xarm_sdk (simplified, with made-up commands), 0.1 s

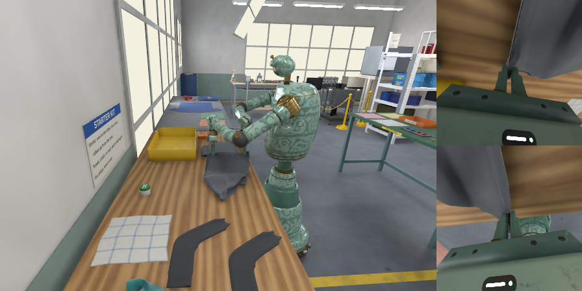R 283 113 913, -4 17 -98, 25 -95 -18, 6. L 485 159 912, -4 17 -98, -24 95 18, 10. Base. Camera 212 1569 1518, 16 -92 -36, -98 -18 2
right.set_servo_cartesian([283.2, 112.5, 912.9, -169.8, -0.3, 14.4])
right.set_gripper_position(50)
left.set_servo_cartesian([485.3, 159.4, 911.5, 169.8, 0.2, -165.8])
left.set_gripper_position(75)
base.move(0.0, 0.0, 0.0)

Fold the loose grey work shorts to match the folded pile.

right.set_servo_cartesian([282.2, 116.2, 930.5, -171.6, -0.5, 16.9])
right.set_gripper_position(59)
left.set_servo_cartesian([483.1, 172.3, 928.1, 171.9, 0.1, -163.3])
left.set_gripper_position(40)
base.move(0.0, -0.2, 0.0)
